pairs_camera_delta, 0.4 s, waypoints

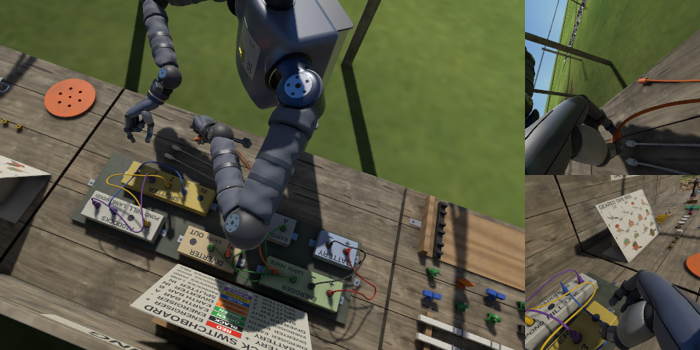R -399 -118 1029, -3 94 33, -99 0 -11, 16, tips 15 25 124, 15 69 125, 7 43 74, -10 40 66, -21 39 60. L -215 -126 1092, -54 38 75, 5 90 -42, 2, tips 15 -36 125, 15 -60 126, 7 -45 63, -10 -43 56, -22 -42 51. Base. Camera 1081, 9 -43 -90

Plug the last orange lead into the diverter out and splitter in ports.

R: position x=-12 y=-48 z=+25 rotation rx=+1.1 ry=-0.8 rz=-1.6 grip=-1 thumb thumb_x=+0 thumb_y=+0 thumb_z=+0 index index_x=-1 index_y=-1 index_z=+0 middle middle_x=+0 middle_y=+0 middle_z=+0 ring ring_x=+0 ring_y=+0 ring_z=+0 little little_x=+0 little_y=+0 little_z=+0 | L: position x=-102 y=-25 z=-70 rotation rx=+2.8 ry=+10.6 rz=-14.7 grip=-2 thumb thumb_x=+1 thumb_y=-12 thumb_z=-3 index index_x=+2 index_y=+13 index_z=-4 middle middle_x=+0 middle_y=+0 middle_z=+0 ring ring_x=+0 ring_y=+1 ring_z=+0 little little_x=+0 little_y=+0 little_z=+0 | base forward=+0 left=+0 turn_left=+0.0
